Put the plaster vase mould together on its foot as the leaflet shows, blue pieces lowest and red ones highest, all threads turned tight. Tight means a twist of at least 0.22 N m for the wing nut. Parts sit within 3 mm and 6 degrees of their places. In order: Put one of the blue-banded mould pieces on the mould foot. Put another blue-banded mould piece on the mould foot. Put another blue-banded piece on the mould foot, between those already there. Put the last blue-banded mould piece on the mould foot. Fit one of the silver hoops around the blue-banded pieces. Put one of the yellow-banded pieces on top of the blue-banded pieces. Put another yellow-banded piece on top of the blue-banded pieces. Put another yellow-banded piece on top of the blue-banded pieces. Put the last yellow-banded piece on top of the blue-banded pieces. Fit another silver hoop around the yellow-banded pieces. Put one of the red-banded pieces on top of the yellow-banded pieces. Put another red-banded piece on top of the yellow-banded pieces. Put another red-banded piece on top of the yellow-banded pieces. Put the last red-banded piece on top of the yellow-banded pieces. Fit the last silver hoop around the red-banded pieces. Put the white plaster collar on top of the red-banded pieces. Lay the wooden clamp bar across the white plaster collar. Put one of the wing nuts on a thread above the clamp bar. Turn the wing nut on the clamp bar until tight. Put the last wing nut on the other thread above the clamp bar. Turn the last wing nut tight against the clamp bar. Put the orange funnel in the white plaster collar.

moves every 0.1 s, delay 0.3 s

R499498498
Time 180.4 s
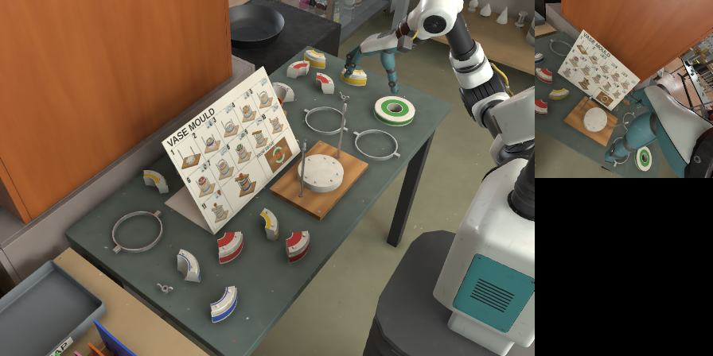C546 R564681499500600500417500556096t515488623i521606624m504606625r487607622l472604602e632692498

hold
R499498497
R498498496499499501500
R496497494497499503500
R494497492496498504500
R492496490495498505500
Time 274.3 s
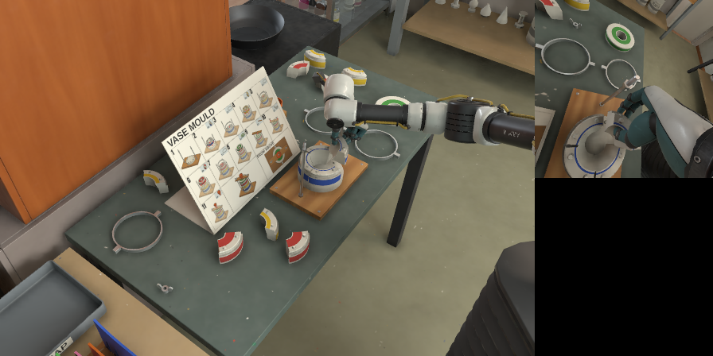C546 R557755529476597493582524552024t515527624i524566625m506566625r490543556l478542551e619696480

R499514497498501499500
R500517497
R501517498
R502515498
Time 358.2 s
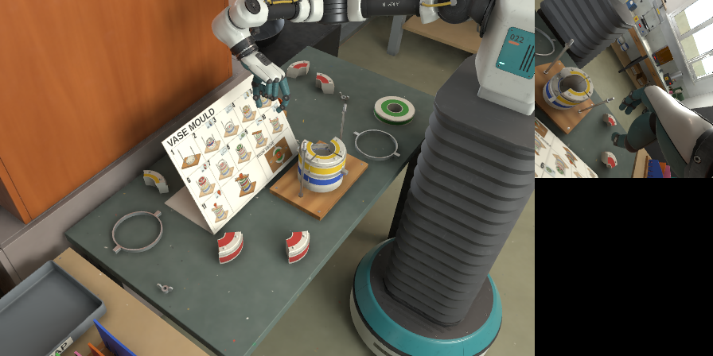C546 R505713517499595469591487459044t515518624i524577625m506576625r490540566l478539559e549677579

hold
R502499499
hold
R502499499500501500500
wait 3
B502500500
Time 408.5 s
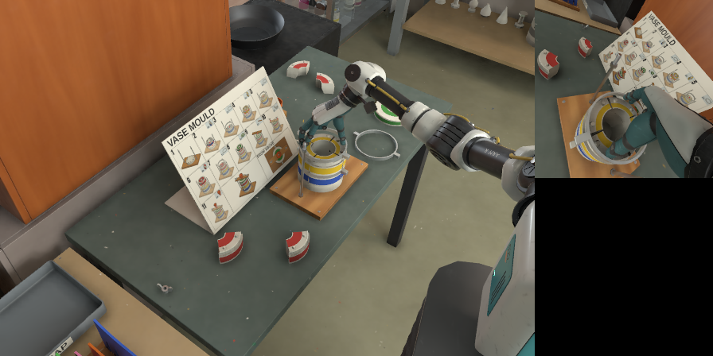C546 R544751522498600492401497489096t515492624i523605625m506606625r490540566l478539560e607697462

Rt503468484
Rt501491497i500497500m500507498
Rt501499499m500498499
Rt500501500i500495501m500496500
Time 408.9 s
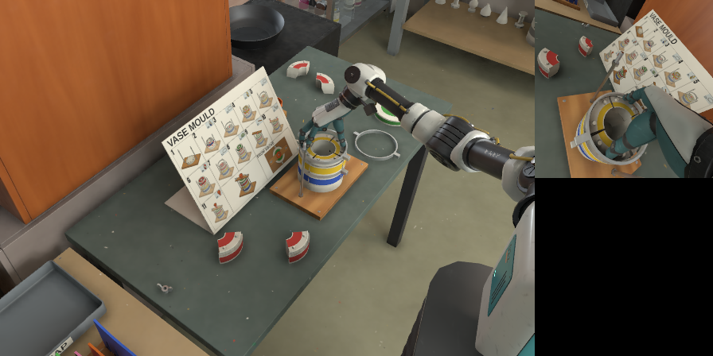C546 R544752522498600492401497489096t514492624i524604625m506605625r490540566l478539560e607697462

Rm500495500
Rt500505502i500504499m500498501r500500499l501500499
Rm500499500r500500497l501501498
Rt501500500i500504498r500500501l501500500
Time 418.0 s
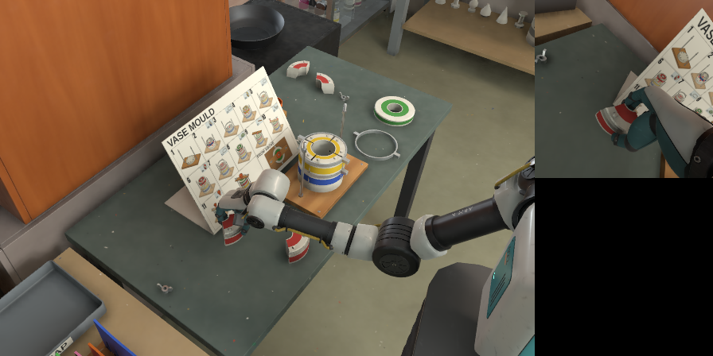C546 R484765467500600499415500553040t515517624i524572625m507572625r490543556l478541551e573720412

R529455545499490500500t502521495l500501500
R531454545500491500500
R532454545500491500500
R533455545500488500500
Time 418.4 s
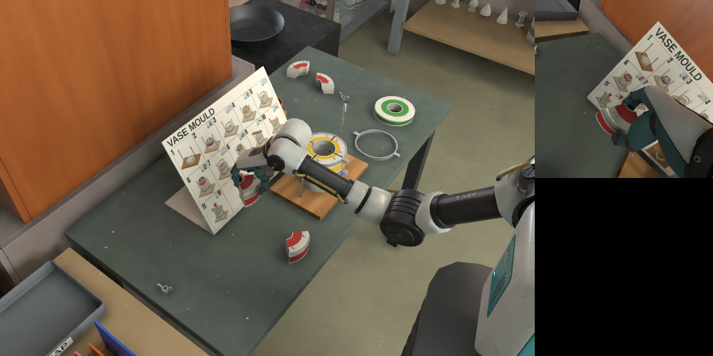C546 R496748486500600498407500538040t515517624i524572625m507572625r490543556l478541551e580716431

R534457545500485499500
R536463542500484499500
R538470538500484499500
R542480531500485499500
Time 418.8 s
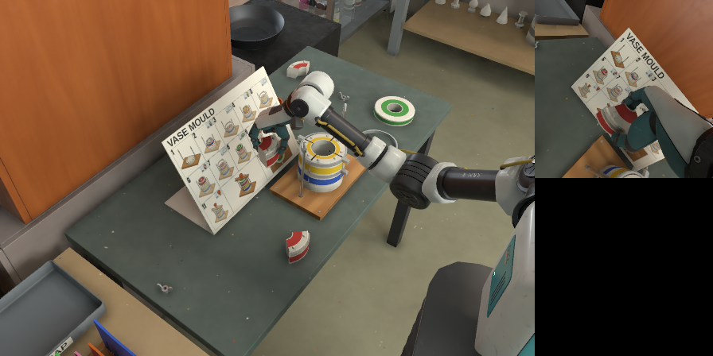C546 R509731504500600498402501522040t515518624i524572625m507573625r490543556l478542551e587706449

R547487525501486499500
R555496520501488499500
R562505515500489499500
R560512511500491500500
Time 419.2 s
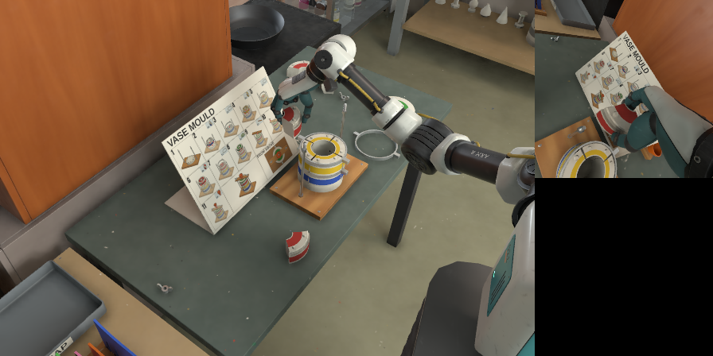C546 R522723517502600499400502503040t515518624i524572625m507573625r490543556l478542551e592696458

R553517506500494500500
R537520502500496500500
R523520500
R510514499
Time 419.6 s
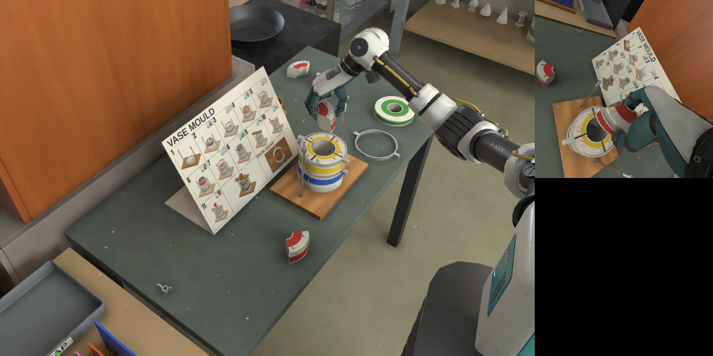C546 R548728524502600500401502488040t515518624i524572625m507573625r490543556l478542551e617692466

hold
hold
hold
R501498498
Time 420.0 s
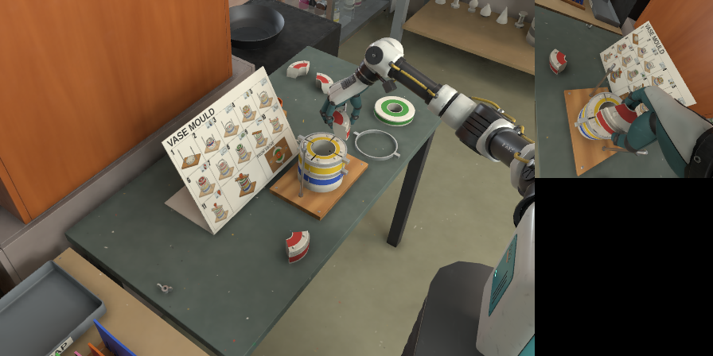C546 R554734525503600500401502486040t515518624i524572625m507573625r490543556l478542551e623692466

R501500497
R502504496501499499500
R502509495
R501515496
R501518498
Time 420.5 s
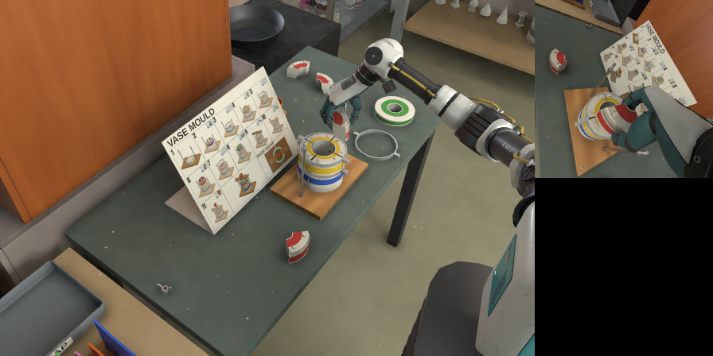C546 R554734525503600500401503486040t515518624i524572625m507573625r490543556l478542551e623692466

R501517499
R501514498
R500511498
R500507498
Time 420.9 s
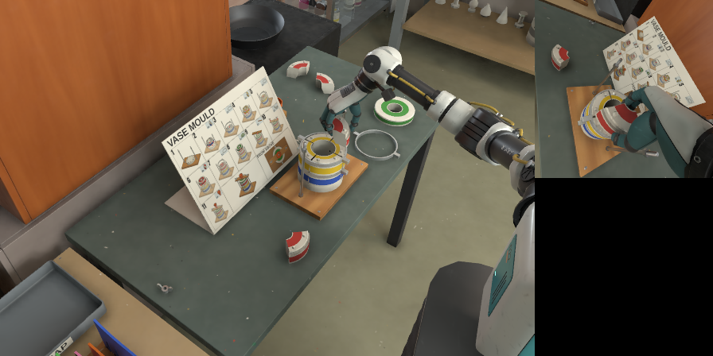C546 R555741524503600500401504485040t515518624i524572625m507573625r490543556l478542551e622695465

R500503498
R501501498
R501501498
R501502498
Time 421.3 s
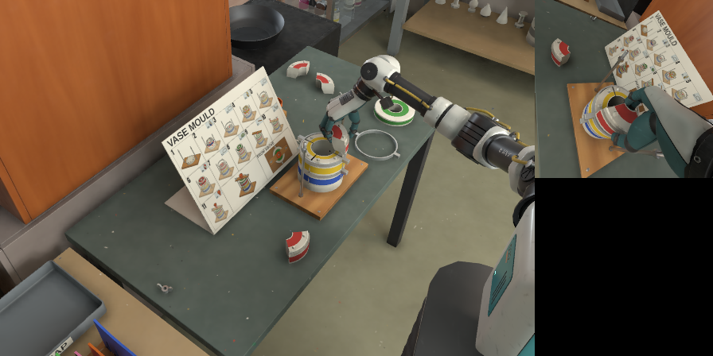C546 R554746524503600500401503485040t515518624i524572625m507573625r490543556l478542551e621696464

R500503498
R500502498
R500501498
R501500498
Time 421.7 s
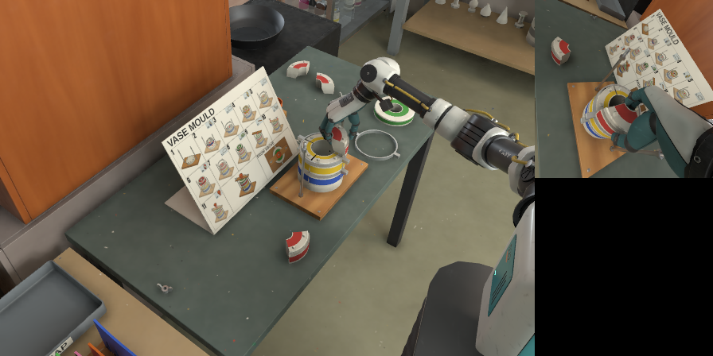C546 R555748524503600501401504485040t515518624i524572625m507573625r490543556l478542551e621697463

hold
hold
Rt502519497i500492499m499491498
Rt501509499i500496499m499496499
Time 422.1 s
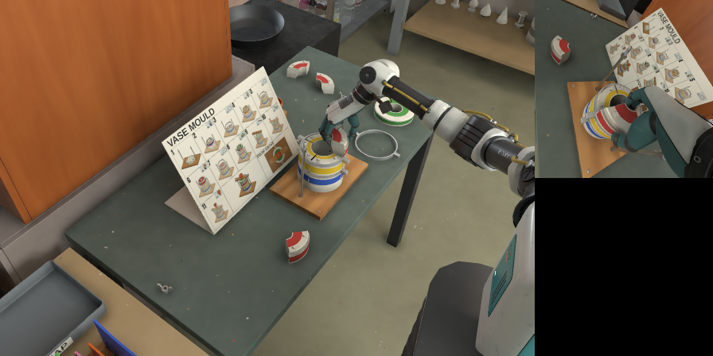C546 R554749524503600501401503485040t515518624i524572625m507572625r490543556l478542551e621697463

Rt500499500i500501500m500501500
Rt500498500i500503500m500503500
Rt500496500i500505500m500505500
Rt500491500i500511500m500511500r500498502l500499501
R500498499t500493500i500509500m500509500r500498506l501498505
Rt500497500m500505500r500500505l500499503
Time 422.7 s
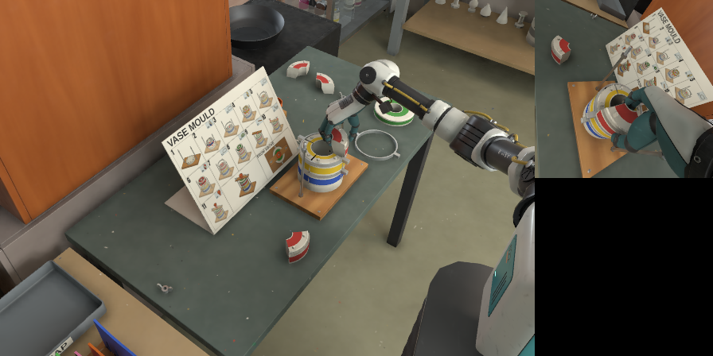C546 R555749524503600501401504485044t515515624i524574625m507575625r490543556l478542551e621697463

Rr500499503l501498505
R501498498r500500502l500499504
Rr500500502
Rm499500500r500500502l500500502
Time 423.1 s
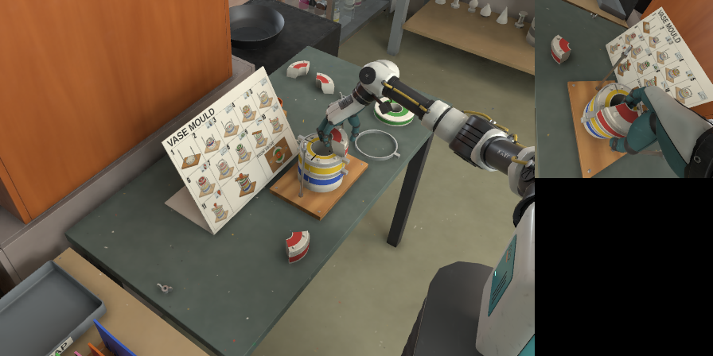C546 R554749524503600501401504485060t515509624i524584625m507584625r490541561l478540554e620697463

Rr500500502l501500502
Rr500500502
R500495498r500500502
R500485498
R500475498t500498500i500502500m500503500
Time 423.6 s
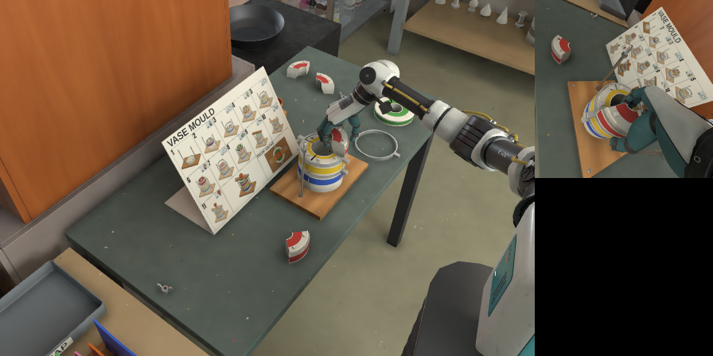C546 R555749524503600501401504485059t515510624i524584625m506584625r490541564l479539559e620697463

R499470498
R494472495500502500500i500502500
R483477489500504500500
R471483481500506499500
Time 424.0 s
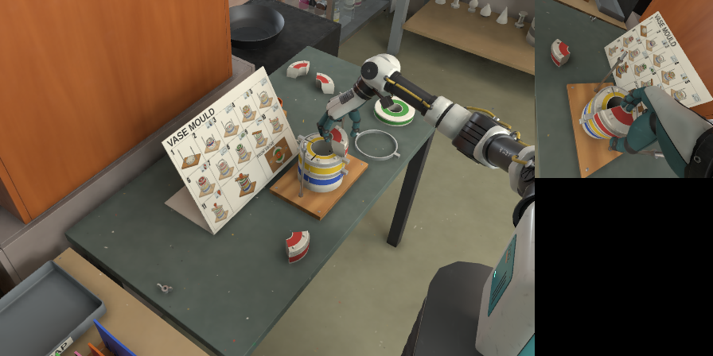C546 R554742524504600501401504485062t515508624i524585625m506586625r490541565l479539560e622695465

R457488470501510498500
R451492462502512498500
R454497455502513498500
R464503452503513498500
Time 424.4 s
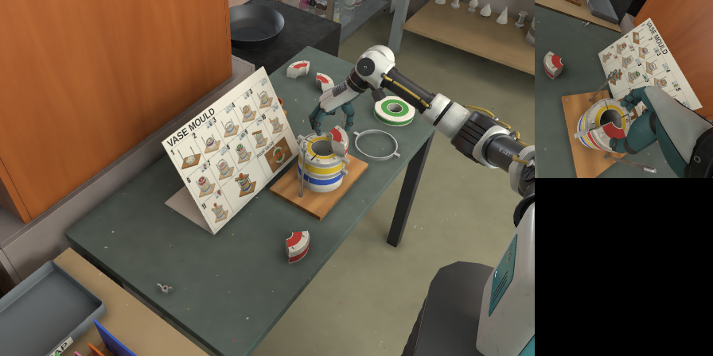C546 R544735518505600501400505494063t515508624i524586625m506586625r490541565l479539560e619698463

R475510448503514498500
R484515443503514499500
R492518438502516502500
R498521437501517505500
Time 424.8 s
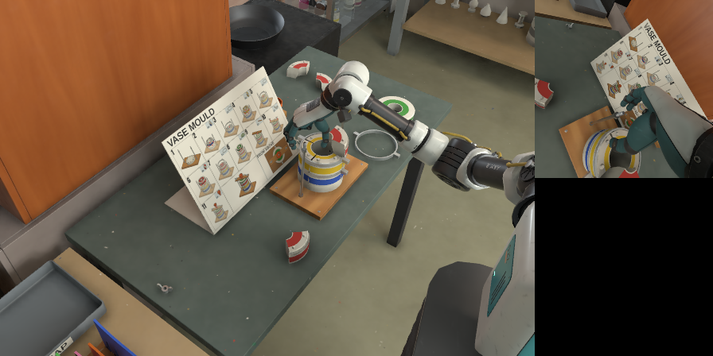C546 R529737499508600503401508513063t515508624i524586625m506586625r490541565l479539560e610711452

R501525443500517507500
R501531450499517506500
R498541455498518504500
R496546458498518502500
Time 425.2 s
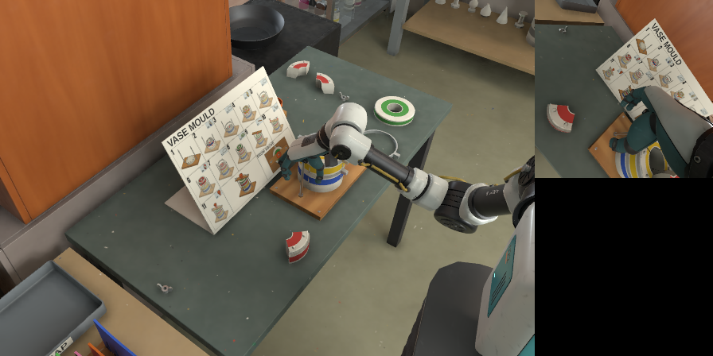C546 R526745475503600503406502535063t515508624i524586625m506586625r490541565l479539560e613727432

R495541466499514500500
R496529476500510499500
R497514488
R499504496
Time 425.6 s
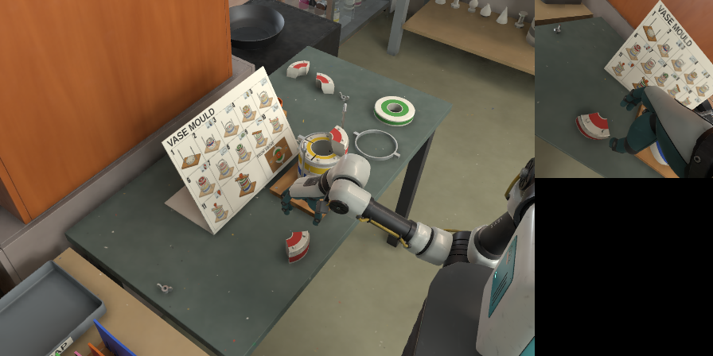C546 R525760460499600500416499554063t515508624i524586625m506586625r490541565l479539560e612736412

hold
hold
hold
hold
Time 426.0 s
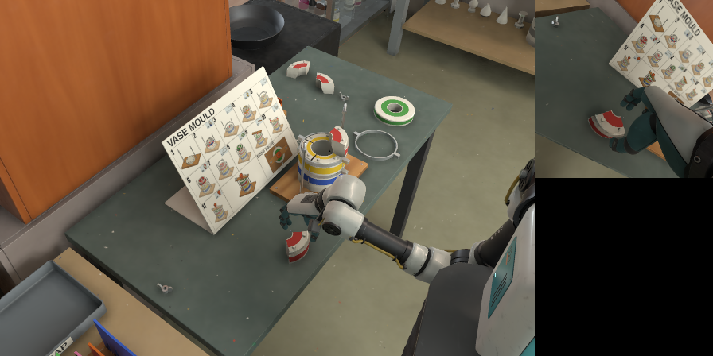C546 R525766456500600500420500559063t515508624i524586625m506586625r490541565l479539560e610737401

hold
R499499499
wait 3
R499511500
R499523501500501501500
R499531500
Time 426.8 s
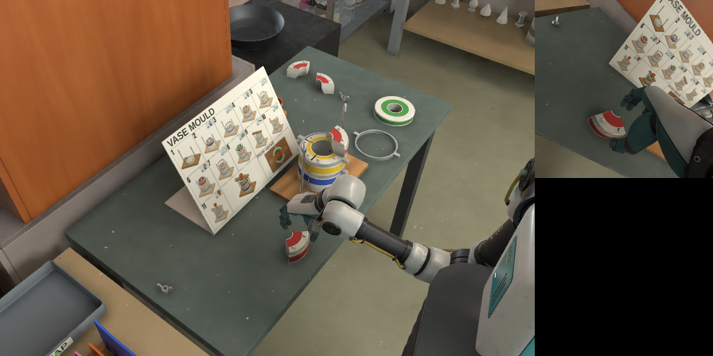C546 R524766456500600500419500559063t515508624i524586625m506586625r490541565l479539560e610737401

R500528500
R500523499
R500516499500500500500
R500508499
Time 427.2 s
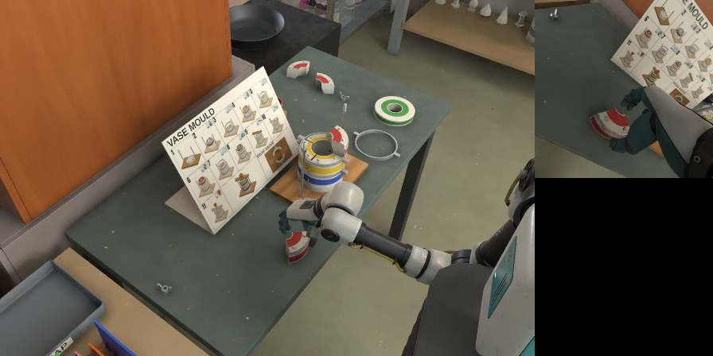C546 R524776456500600500420500560063t515508624i524586625m506586625r490541565l479539560e611737400

hold
R500499499
Rt500506500i500493500m500494500
Rt500512500i500487500m500488500
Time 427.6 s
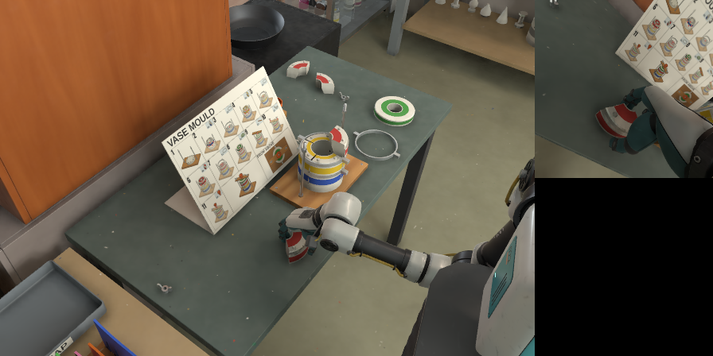C546 R524782456500600500420500560064t515508624i524586625m506586625r490541565l479539560e611738400

Rt500512500i500488500m500488500
Rt500511500i500490500m500489500
Rt500499500i499500500m501500500
Rt501506499i500497500m500498499l500500499
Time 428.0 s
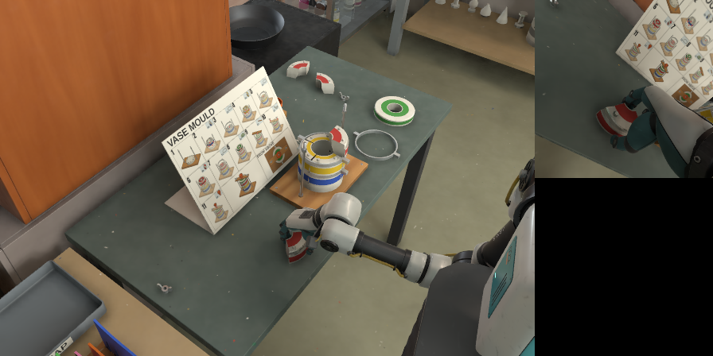C546 R524782456500600500420500560048t515515624i524577625m506578625r490541565l479539560e611738400

Rt501514497i499494499m500495498r500500497l500500497
Rt502520496i499491498m499491497
Rt501518496i499491498
Rt501520496i500488498m499489497r500500497l501501498
Rl501501498
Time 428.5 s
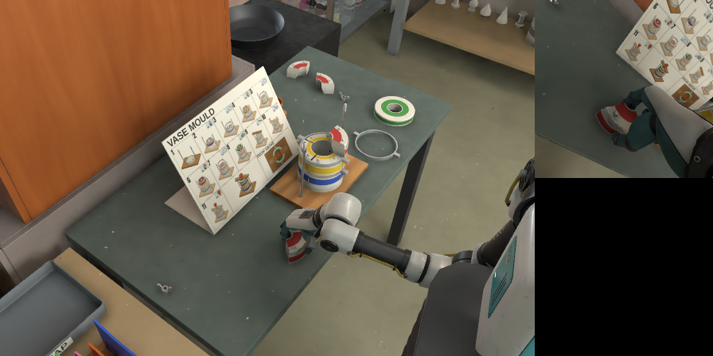C546 R524782456500600500420500560041t515519624i523574625m506575625r490541563l479539557e611738400

Rr500500497l501501498
Rm500490498r500500497l500500498
hold
R500492499r500501497l500500498
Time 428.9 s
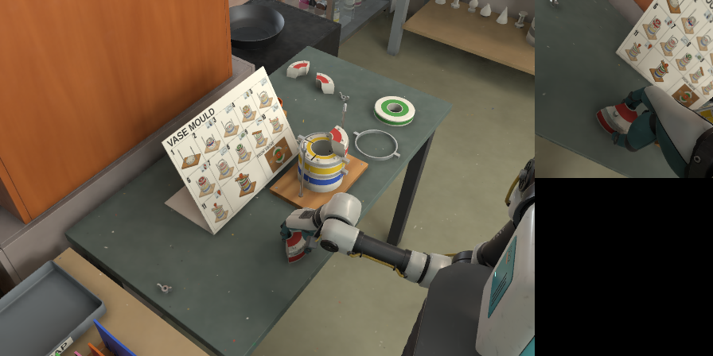C546 R524782456500600500420500560040t515519624i524573625m506574625r490541560l479540555e611738400

R500482500
R503470505500502500500
R507462513499506500500i499490498r499501499l500501498
R513455524498510500500
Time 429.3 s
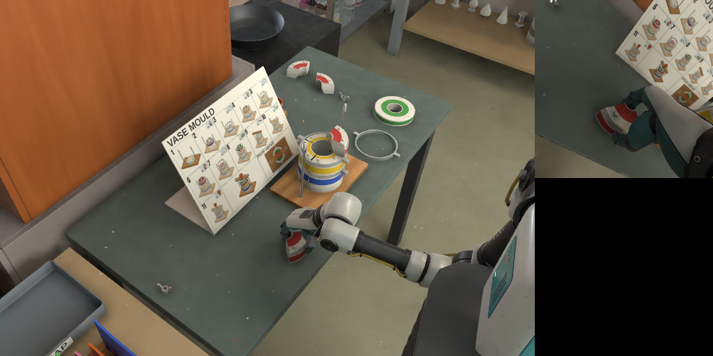C546 R524780456500600500420500560040t515519624i524573625m507574625r491541558l479540553e611738400

R519450535497514499500
R522446543497517498500
R522445545497520497500
R522448547500522497500
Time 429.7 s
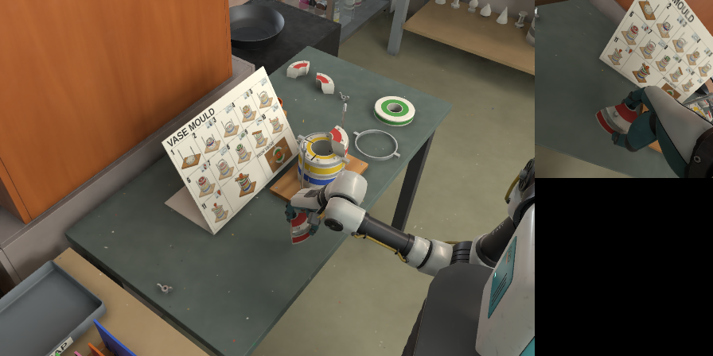C546 R528765463499600498426501567040t515519624i524573625m507574625r490542556l478541551e612737406

R522452550503524497500
R521459550504524498500
R518466550503523499500
R515474546502520501500
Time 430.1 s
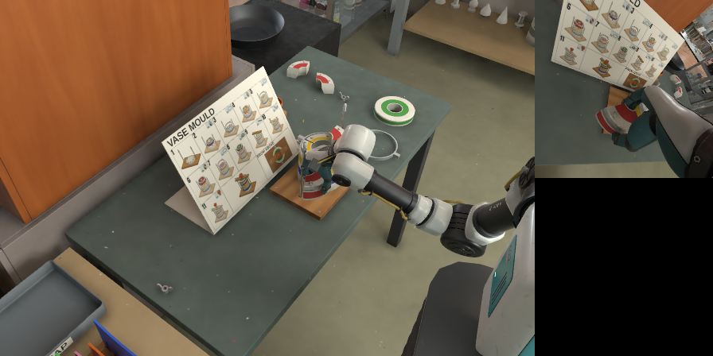C546 R537745482502600496448505585040t515519624i524573625m507574625r490542556l478541551e614730427

R512481542501517502500
R509491532500513502500
R506501523500509501500
R503507511
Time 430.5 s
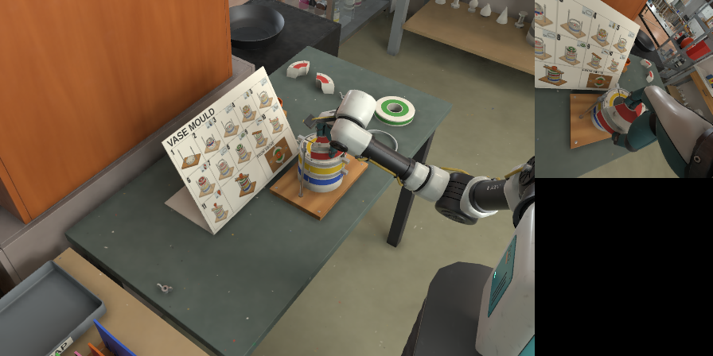C546 R544733504501600498478502598040t515519624i524573625m507574625r490542556l478541551e613719444

R501504504500501500500
hold
Rt503520496m499490497r500501499
R500497498
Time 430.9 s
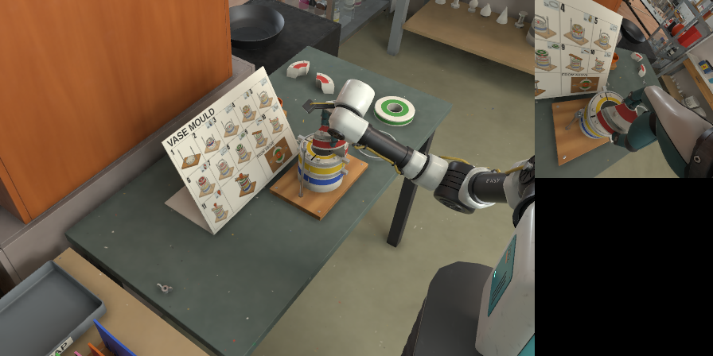C546 R546734511499600498486502599040t515519624i524573625m507574625r490542556l478541551e612717447

hold
hold
R499502498501499501500
R499508497502499501500
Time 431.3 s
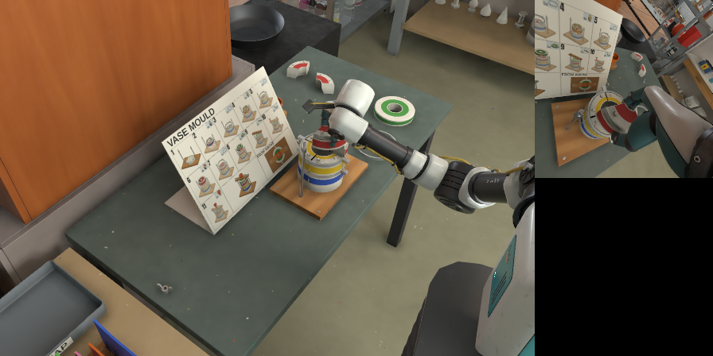C546 R546734511499600497486503599040t516518624i524573625m507574625r490543556l478541551e612717447

R500514497501499501500
R500517498t500521496
R500517499
R500516499
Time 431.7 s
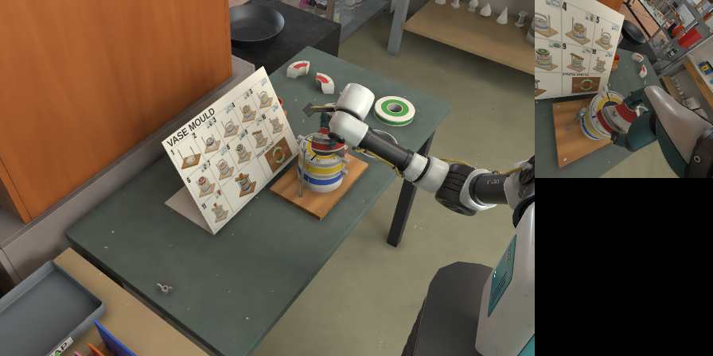C546 R545738510499600499485501599040t516518624i524573625m507574625r490543556l478541551e613718445

R500512500
R500508501
R500504501501500500500
R500502500
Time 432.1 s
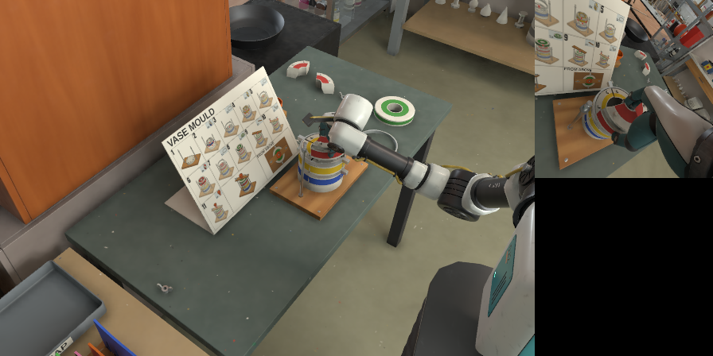C546 R545745511498600498485501599040t515518625i524573625m507574625r490543556l478541551e614720443

R500501500
R501502499
R500503499
R500503498
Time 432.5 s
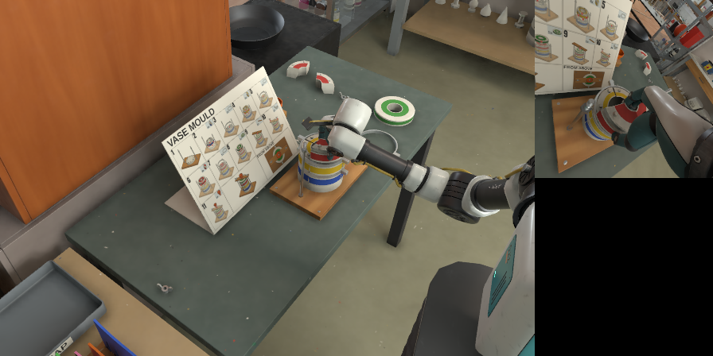C546 R545747511498600499485501599040t515518625i524573625m507574625r490543556l478541551e614721443

R500501499
R500500498
hold
hold
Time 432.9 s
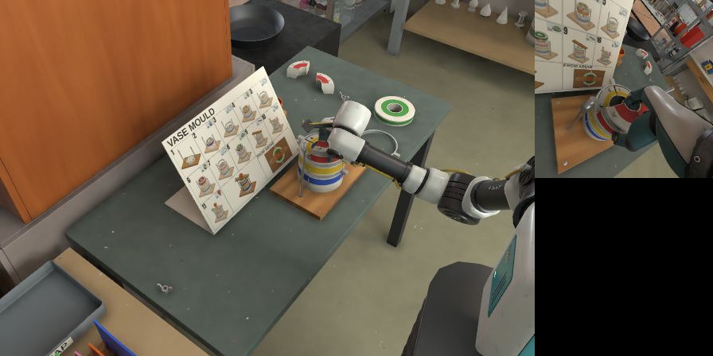C546 R545749511498600499485501599040t515518625i524573625m507574625r490543556l478541551e614721442

R500500499
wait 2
Rt501511498i500495499m499495499
Rt501500500i500499500m500499500
Rt500498500i500502500m500502500
Rt500496500i500504500m500504500
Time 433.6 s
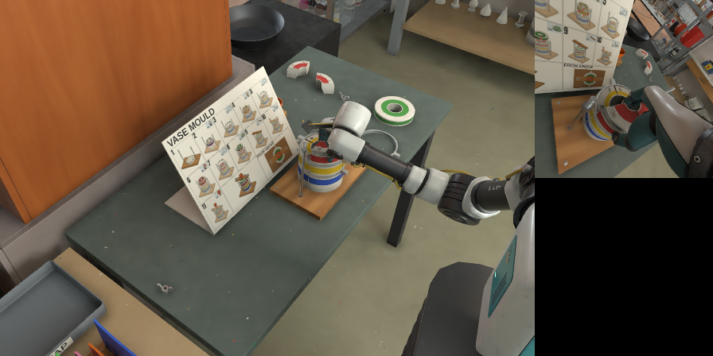C546 R545749511498600499485501599042t515518624i524574625m506574625r490543556l478541551e614721442

Rt500492500i500511500m500510500r500499502l500499501
Rr500497503l500498505
Rt500495500i500506500m500505500r500498506
Rt500499500i500501500r500499504
hold
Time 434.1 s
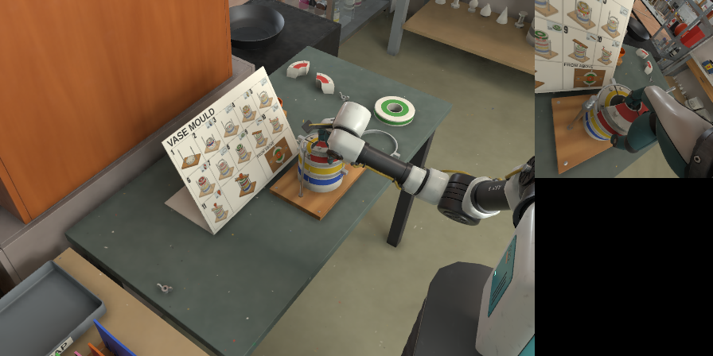C546 R545749511498600499485501599057t515510625i524583626m507583625r490541557l478540552e614721442

Rr500500502l501500502
hold
Rr500500502
Rr500500502l500500502
R500497499r500500502
R501489499r500500502l500500502
